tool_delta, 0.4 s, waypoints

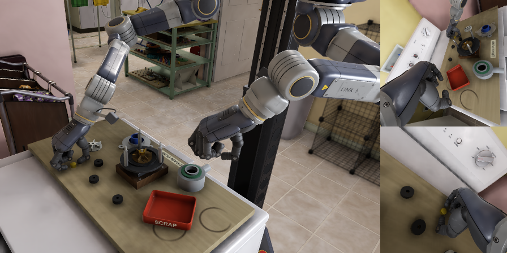R -297 550 691, 0 100 0, -71 0 -71, 16, tips 17 25 106, 17 69 107, 6 43 74, -10 40 66, -22 39 59. L 76 373 519, 0 100 0, 100 0 -9, 15, tips 17 -25 106, 17 -67 107, 6 -44 74, -10 -40 66, -21 -39 59. Base. Camera 567, 4 49 87, 100 -7 0

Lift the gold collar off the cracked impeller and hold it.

R572437398500500472499t500499500i499500500m500500500r500500500l500500500 L500500500500500500499t500499500i500499500m500500500r500500500l500500500 B500500500
